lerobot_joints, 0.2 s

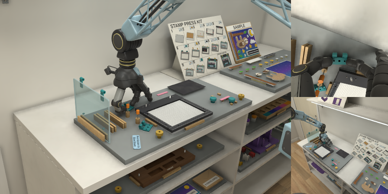R joints -46 55 -20 80 20 48 76, 727 426 879, 2 -3 -100, 56 -83 4, 36, tips 0 -31 158, 30 111 167, 0 28 160, -30 112 167. Torso joints 540. Base. Camera -283 802 1439, 83 -37 -43, -39 -92 3
{"j1.pos": -45.7, "j2.pos": 55.3, "j3.pos": -20.4, "j4.pos": 80.1, "j5.pos": 19.8, "j6.pos": 48.0, "j7.pos": 76.4, "grip.pos": 23, "thumb_x.pos": 0.0, "thumb_y.pos": -31.1, "thumb_z.pos": 157.8, "index_x.pos": 30.3, "index_y.pos": 111.4, "index_z.pos": 167.4, "middle_x.pos": 0.0, "middle_y.pos": 27.9, "middle_z.pos": 159.8, "ring_x.pos": -30.3, "ring_y.pos": 112.2, "ring_z.pos": 166.8, "t1.pos": 539.6, "forward.pos": 0.0, "left.pos": 0.0, "turn_left.pos": 0.0}

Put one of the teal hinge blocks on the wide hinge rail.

{"j1.pos": -45.7, "j2.pos": 52.9, "j3.pos": -20.3, "j4.pos": 80.5, "j5.pos": 18.6, "j6.pos": 49.7, "j7.pos": 74.6, "grip.pos": 14, "thumb_x.pos": 0.0, "thumb_y.pos": -29.2, "thumb_z.pos": 157.5, "index_x.pos": 30.3, "index_y.pos": 110.7, "index_z.pos": 167.8, "middle_x.pos": 0.0, "middle_y.pos": 25.0, "middle_z.pos": 158.8, "ring_x.pos": -30.3, "ring_y.pos": 110.4, "ring_z.pos": 168.2, "t1.pos": 539.7, "forward.pos": 0.1, "left.pos": 0.0, "turn_left.pos": 0.0}
